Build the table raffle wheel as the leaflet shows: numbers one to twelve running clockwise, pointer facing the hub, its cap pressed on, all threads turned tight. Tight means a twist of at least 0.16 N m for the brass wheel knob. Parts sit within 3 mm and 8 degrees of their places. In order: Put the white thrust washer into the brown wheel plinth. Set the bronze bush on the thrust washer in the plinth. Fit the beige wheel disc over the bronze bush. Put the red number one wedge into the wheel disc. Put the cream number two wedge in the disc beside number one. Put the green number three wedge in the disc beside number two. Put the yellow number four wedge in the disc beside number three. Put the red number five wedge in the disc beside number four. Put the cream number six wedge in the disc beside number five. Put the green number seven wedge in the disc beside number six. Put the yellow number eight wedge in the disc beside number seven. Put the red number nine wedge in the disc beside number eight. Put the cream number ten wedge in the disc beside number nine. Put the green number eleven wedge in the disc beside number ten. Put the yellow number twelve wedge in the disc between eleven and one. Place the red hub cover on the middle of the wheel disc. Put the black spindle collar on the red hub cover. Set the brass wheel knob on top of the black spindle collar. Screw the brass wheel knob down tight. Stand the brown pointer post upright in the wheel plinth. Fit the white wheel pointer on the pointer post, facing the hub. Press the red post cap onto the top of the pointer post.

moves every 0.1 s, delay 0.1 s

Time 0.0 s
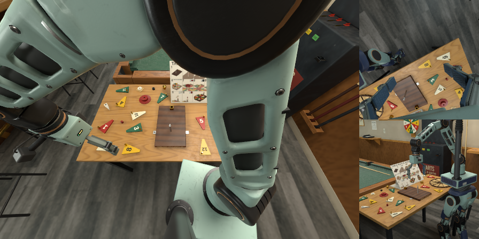C559 R422611285500600500403500525138e504511279

hold
B500501500
B500503501
B499506502
B499510503
B499513504
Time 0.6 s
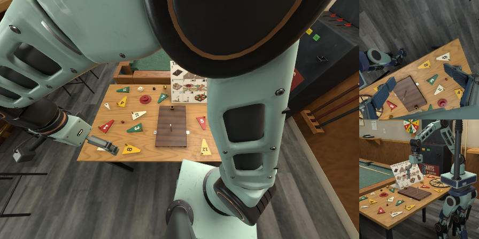C559 R422611285500600500403500525138e504511279

B499515505
B499518506
B498521506
B498524507
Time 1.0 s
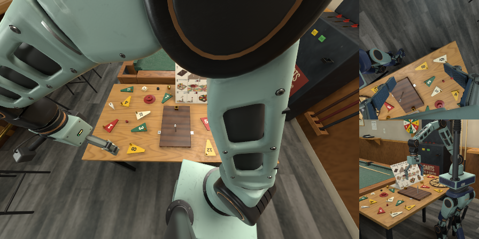C559 R422611285500600500403500525138e504511280

B498526508
B498528509
B497530509
B497532510
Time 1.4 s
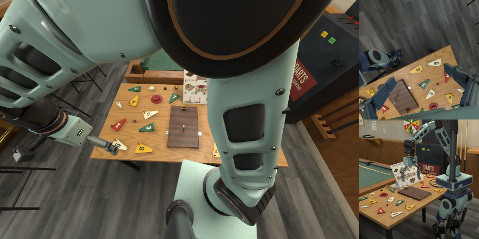C559 R422611285500600500403500525138e504511279

B497534511
B497535511
B497535511
B497537511
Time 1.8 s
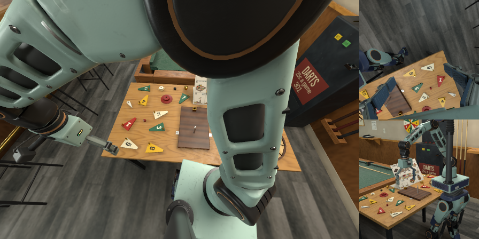C559 R422611285500600500403500525138e504511279

B497538512
B497538512
B496539512
B496539512
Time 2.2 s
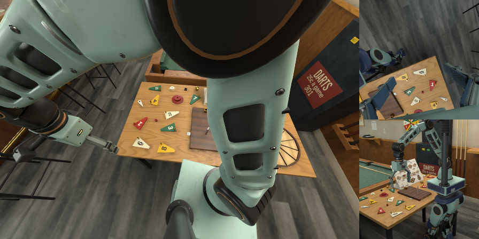C559 R422611285500600500403500525138e504511279

B497538512
B497537512
B497537511
B497536511
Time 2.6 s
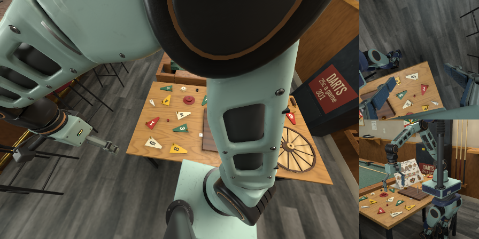C559 R422611285500600500403500525138e504511279

B497535511
B497533511
B497531510
B497529509
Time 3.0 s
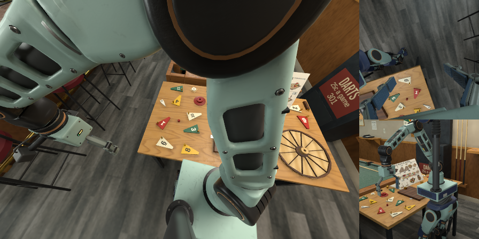C559 R422611285500600500403500525138e504511279

B498528508
B498525508
B498523507
B498520506
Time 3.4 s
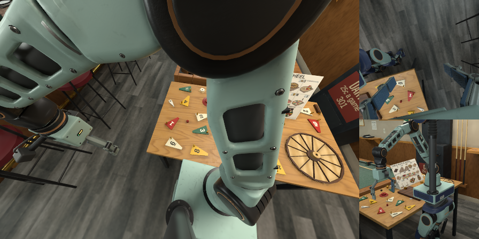C559 R422611285500600500403500525138e504511279

B499517505
B499514505
B499511504
B499508503
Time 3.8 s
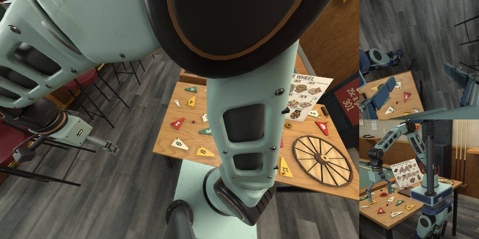C559 R422611285500600500403500525138e504511279

B500506501
hold
hold
hold
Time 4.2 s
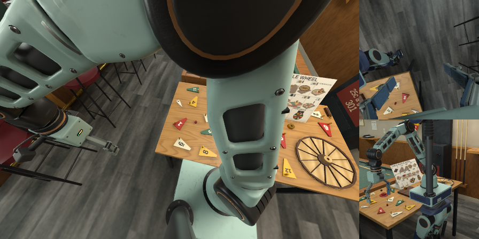C559 R422611285500600500403500525138e505511279

hold
hold
R508500509
R518500519501500500460
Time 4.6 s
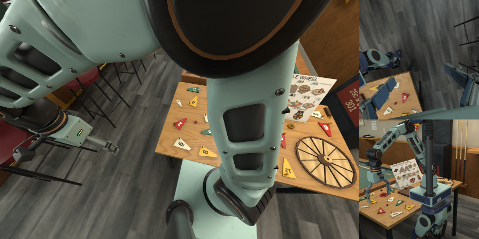C559 R422611285500600500403500525138e504511279

R528504529502500500460
R535510537501499499460
R539514542501499499460
R542516545501500499460
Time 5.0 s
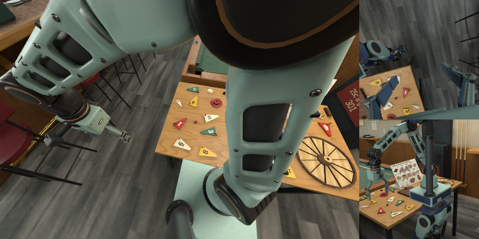C559 R434613297500600502403500524121e512508279

R544517545501500500460
R542516545502500500460
R543517545502500499467
R543518545
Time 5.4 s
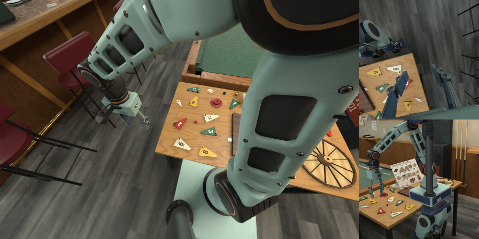C559 R453620317500600504403499524064e520506280

R542518545501500499500
R542518545502500499500
R542518544
R542518544502500499500
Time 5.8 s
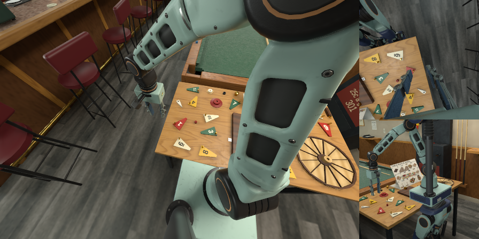C559 R472628337501600505403500524046e525508286

R542518545e515510524
R542518545502500500500e517512526
R543519545e516514525
R542519544502499499500e515516525
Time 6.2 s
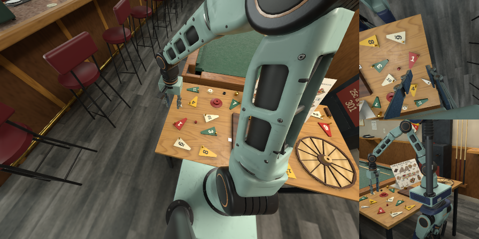C559 R491637356501600506403500524046e531513297

R542519545
R542519545502500499500
R541519544
R542519544502500500500
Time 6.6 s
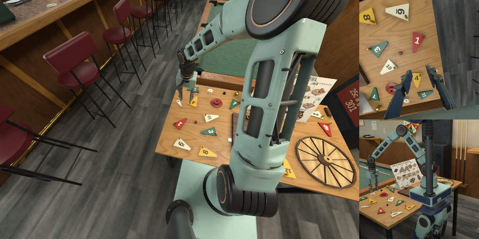C559 R509645376502600508403500523046e539521309

R541519544503500500500
R542520545
R540520544502500499500
R541520544502500499500
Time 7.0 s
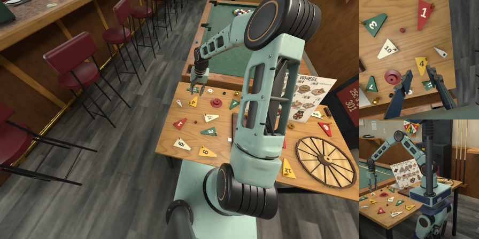C559 R528654396502600509403500523046e547534320

R540520544e520540521
R541521544503499500500
R540522544
R537520541503500499500
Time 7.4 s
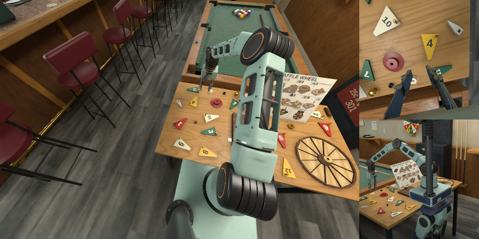C559 R547663415502599511403500522046e556552330

R530518535
R524516529
R514513519502500499500
R506510510
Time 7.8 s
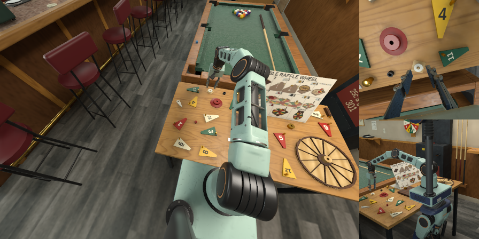C559 R562671430503599512403500522046e557575337

R502505504
hold
R499500501501500500500
hold
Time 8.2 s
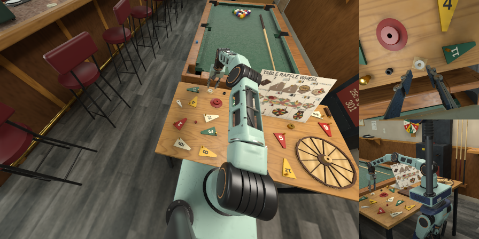C559 R564674432503599514403500522046e557581338

hold
R500500500
hold
hold
R498508498
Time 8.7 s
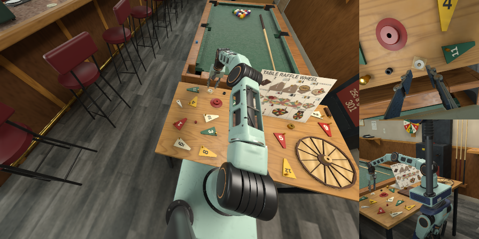C559 R564674432503599514403500522046e557580338

R496516497
R497521497
R498519499
R499514499
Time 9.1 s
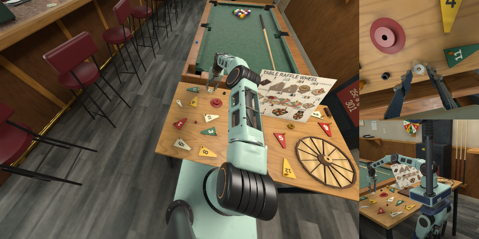C559 R563681431503599514403500522046e557582339

R499510500
hold
R500501500
hold
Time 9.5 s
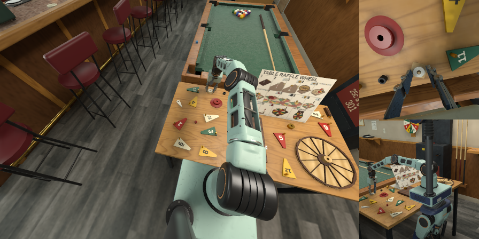C559 R563684432503599514403500522046e556585339

hold
R500498500
R500496500500499500476
R500496500
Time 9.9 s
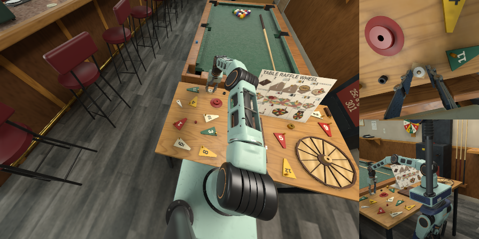C559 R562684431503599514402500522046e556585339

hold
hold
hold
hold
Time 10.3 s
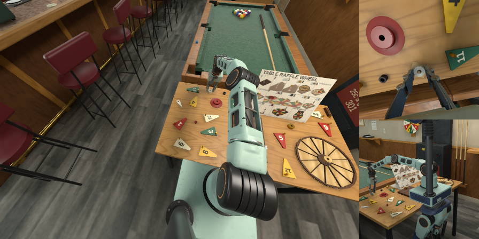C559 R563683431503599515402500522035e557584339

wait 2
R501488500500499500500
R502476497500497500500
R506467485500493500500
R510465471500489500500
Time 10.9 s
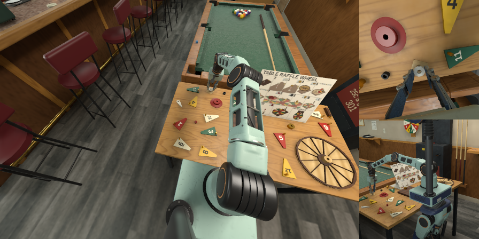C559 R563678431503599515402500519035e558579338

R515466459500487501500
R518473452499487501500e532449467
R520479449498487501500
R521482447498487500500
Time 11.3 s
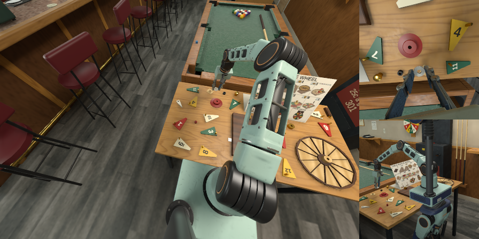C559 R569664415501599517400500501035e569553326

R520484446499487500500
R520486445499487501500
R521488445498487501500
R521490445498488500500
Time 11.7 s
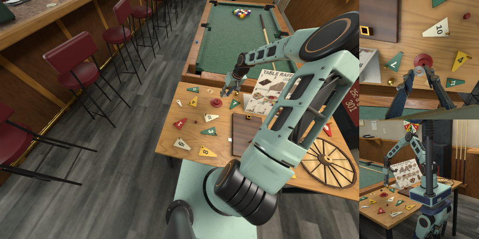C559 R577656391498599516402501482035e579536309

R521492445499488500500
R521493444499487501500e519483457
R521494445499487501500e518487456
R522495446499487501500
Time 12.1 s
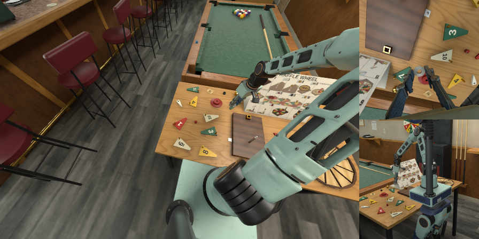C559 R586653366495599515407501463035e586526290

R521495445499487501500
R521496445499487500500
R520499448499487500500
R519500451499487500500
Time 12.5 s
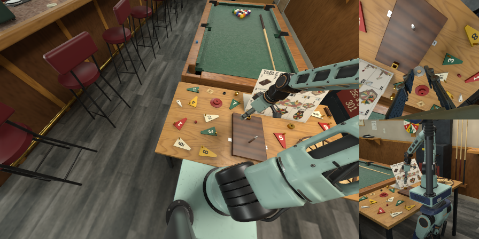C559 R595651342492599513416501446035e589521270

R516502458499488500500
R513503468499489500500
R508506481500491500500
R504508490500493500500
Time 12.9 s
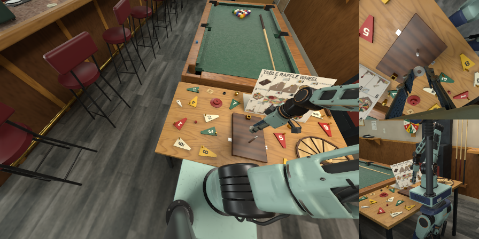C559 R602651323490599511428501431035e591520256

R501505496
hold
hold
hold
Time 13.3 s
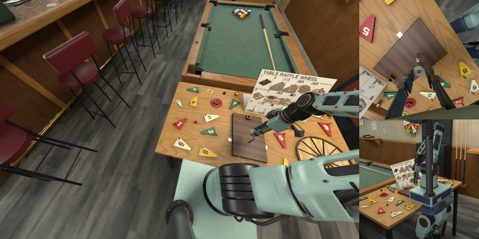C559 R603653320489599511432501426034e593521254

hold
R505502494
R510504488
R511505488
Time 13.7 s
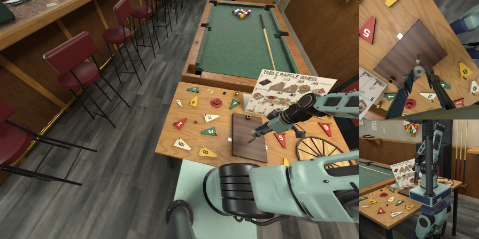C559 R605654318490599510432501427034e593521254

R509505490
R504507494
R501509498499500500500
R500510500
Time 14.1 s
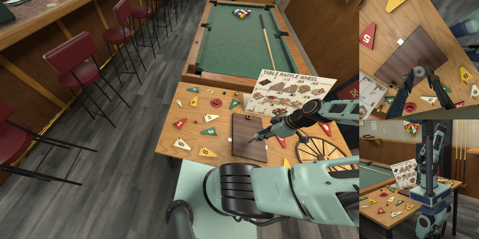C559 R608657315489599511432500427034e595523251

R500509501
R500507500e506505500
R500505500
R500503500
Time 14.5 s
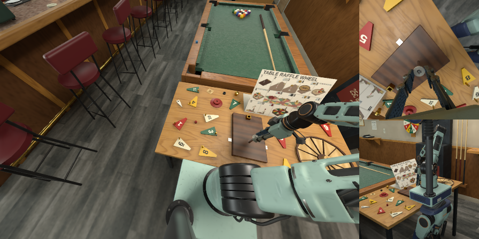C559 R608660315489599510432500427034e598525253

hold
hold
hold
R500509499
R500518499
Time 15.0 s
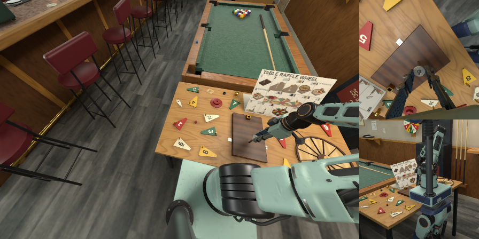C559 R608661315489599510432500427034e598525253

R500526499
R500530499
R499528499
R499523499
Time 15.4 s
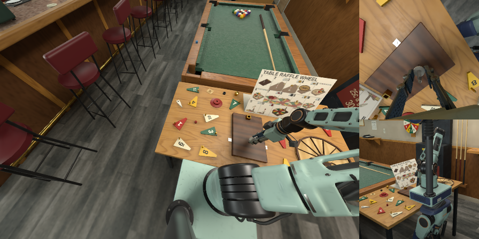C559 R608671315489599510432500426034e604531258

R499516499
R500510499
R500506499
hold
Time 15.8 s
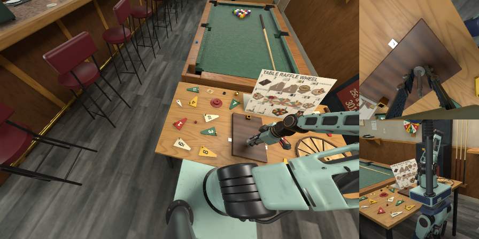C559 R608679315489599510432500427034e606535262

hold
R499501499500500500518
hold
hold
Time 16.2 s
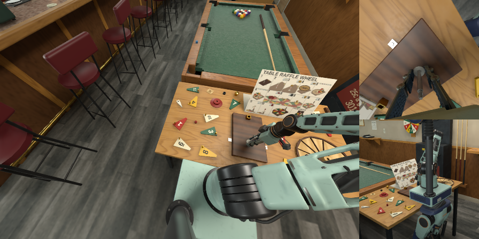C559 R608679315489599510432500427036e607536262

hold
hold
hold
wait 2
R500491500
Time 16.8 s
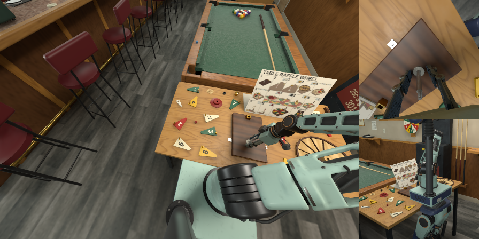C559 R608679315489599510432500427052e606535262

R501479501
R501468501
R500461500
R500460500
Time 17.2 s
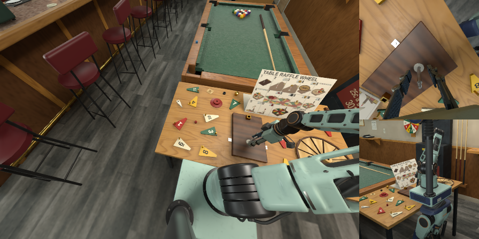C559 R608671315490599510432501427052e603531258

R500463500
R500470501
R500477501
R500487501
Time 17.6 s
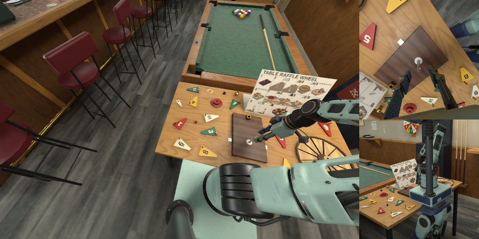C559 R608655315490599510432501427052e594522251

hold
hold
hold
hold
